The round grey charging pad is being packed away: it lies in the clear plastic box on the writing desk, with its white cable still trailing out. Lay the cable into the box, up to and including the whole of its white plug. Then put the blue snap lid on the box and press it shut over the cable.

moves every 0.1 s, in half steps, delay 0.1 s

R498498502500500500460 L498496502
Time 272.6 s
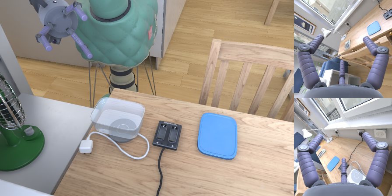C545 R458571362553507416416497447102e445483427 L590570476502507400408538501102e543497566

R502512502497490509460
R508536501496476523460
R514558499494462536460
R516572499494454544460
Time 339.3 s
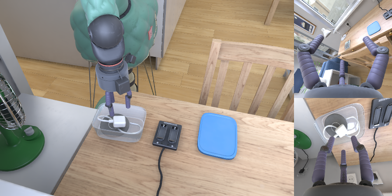C545 R475628367502600500600498508049e455496415 L590570476502507400407538501102e543497566

R542502484501532484520
R586508468500564465500
R623512451501592451500
R636512445503604447500
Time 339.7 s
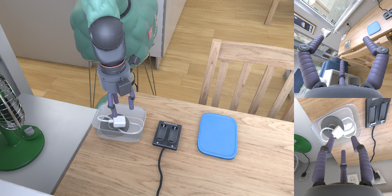C545 R480629365508600500600492496049e456497413 L590570477502507400407538501102e543497566

R638510443502606445500e521544482
R636510443500606445500e524552498
R636510443499606447500e530562509
R632514442496606454500e538572520
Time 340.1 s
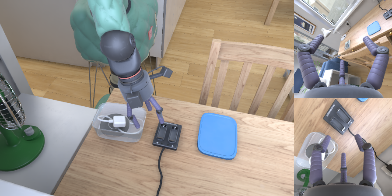C545 R505632355535593487571464439069e460505409 L590570476502507400407538501102e543497566

R621516448491596473500
R605518453488586492500
R596520456485576507500e592524457
R594524457485574517500e614536453
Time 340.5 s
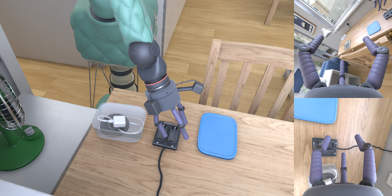C545 R522634348537587467531454417069e466511408 L590570477502507400407538501102e543497566

R596528456483576521500e631558460
R595528461486578523500
R591528465486574523500
R586524468486570523500
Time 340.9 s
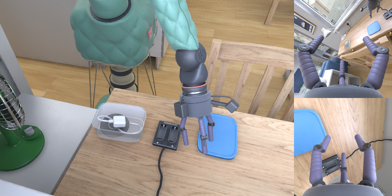C545 R537639340512586450501449414069e485518401 L590570476502507400407538501102e542497566

R567518480489554518500
hold
R516502501497516505500
hold
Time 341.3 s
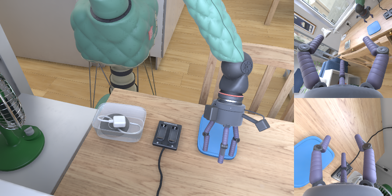C545 R549643335485582445479443420069e503530399 L590570476502507400407538501102e542497566

hold
hold
R502524500
R502550498
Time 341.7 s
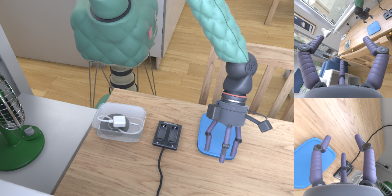C545 R549643335484582445478443421069e504531399 L590570477502507400407538501102e542497566

R500566498
R498560502
R499538527
R501516553
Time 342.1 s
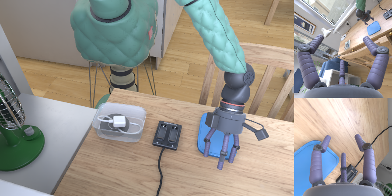C545 R549653335484582445478443421069e506539398 L590570476502507400407538501102e542497566

R501502575
R503496583
R501498587
R501498587
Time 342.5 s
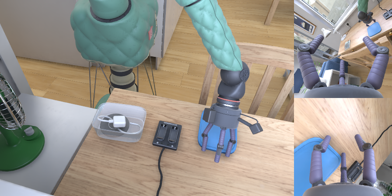C545 R550654346484582445478443421069e507536402 L590570476502507400407538501102e542497566

R501498587
R501496583
R501496561
hold
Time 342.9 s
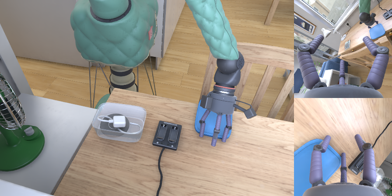C545 R550654359484582445478443421069e508534407 L590570476502507400407538501102e542497566

hold
hold
hold
R496460503497498496480
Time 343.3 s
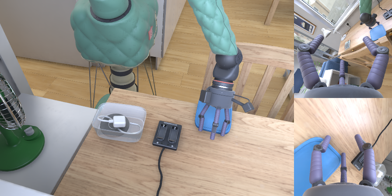C545 R550654362484582445478443421069e509534407 L590570476502507400407538501102e542497566

R494430509494498491500
R494426536484496477500
R494452568477496461500
R497484596469494451500
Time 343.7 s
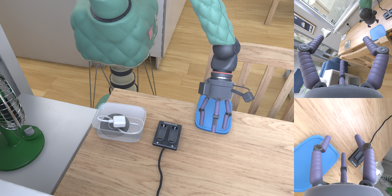C545 R550645365493579440473440425059e503525411 L590570476502507400407538501102e542497566

R499498608466492445500e459518575
R500504614465492441500e470536572
R500504616465492441500e491544563
R500504616465492439500e517554550
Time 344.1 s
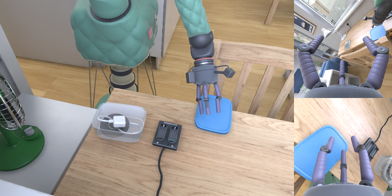C545 R549645380514567427459437434049e498527420 L590570477502507400407538501102e543497566

R500502616465490441500e540568544
R500502616465490439500e556578541
R498500616463490440500e569596546
R498504614463490440500e573616554
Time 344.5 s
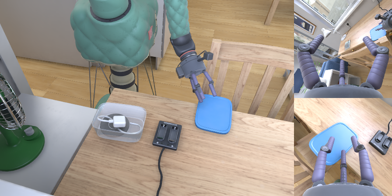C545 R550646398535545418443441443049e502535427 L590570477502507400407538501102e542497566

R497510606463492444500e566630561 Le502502500
R496540580474494458500e557634545
R497566549e545624524
R498562523
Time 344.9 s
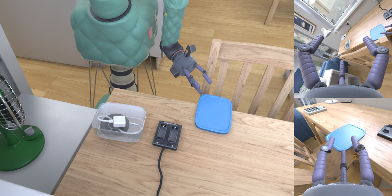C545 R550649413548519414429450450049e512553436 L590570477502507400407538501102e542497566

hold
R496514503
hold
hold
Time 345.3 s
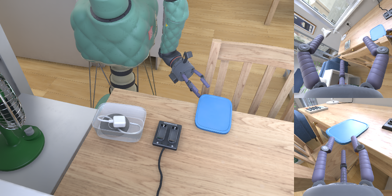C545 R550656415548516414428451451049e516564437 L590570477502507400407538501102e542497566

hold
hold
hold
R500498498
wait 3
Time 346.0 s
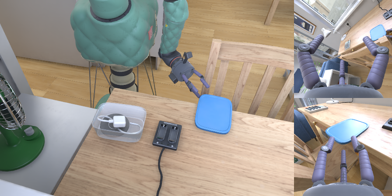C545 R550656415548516414428451451049e516565437 L590570477502507400407538501102e542497566

R505500485
R513502471
R519504458
R519504458
R512502467
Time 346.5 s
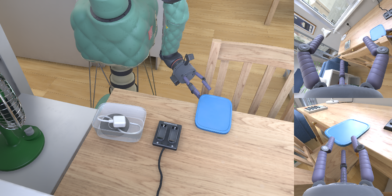C545 R551657411548516414428451451049e515565434 L590570477502507400407538501102e542497566

hold
hold
R500496498500500500460
R500496500500500500460
